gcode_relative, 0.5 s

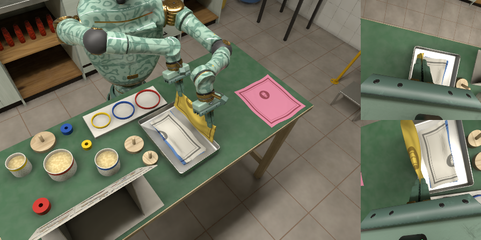R 455 148 995, 40 11 -91, 26 -97 0, 2. L 652 199 995, 41 10 -91, 26 -97 1, 2. Base. Camera 1220 -201 1905, -55 26 -80, 36 93 5

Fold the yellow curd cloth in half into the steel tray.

T1 G91 G1 X0.0 Y0.0 Z0.0 A0.0 B0.0 C0.0 S0.0
T2 G91 G1 X0.0 Y0.0 Z0.0 A0.0 B0.0 C0.0 S0.0
